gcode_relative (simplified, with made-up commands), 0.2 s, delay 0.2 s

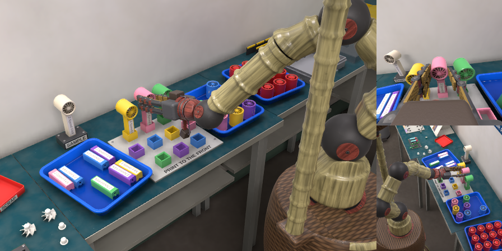R 526 345 935, 93 24 -27, 22 -97 -9, 47. Base. Camera -565 781 1660, 72 -38 -58, -47 -88 -1

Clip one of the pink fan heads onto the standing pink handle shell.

G91 G1 X-0.5 Y0.4 Z-2.9 A0.0 B0.0 C0.0 S37.8
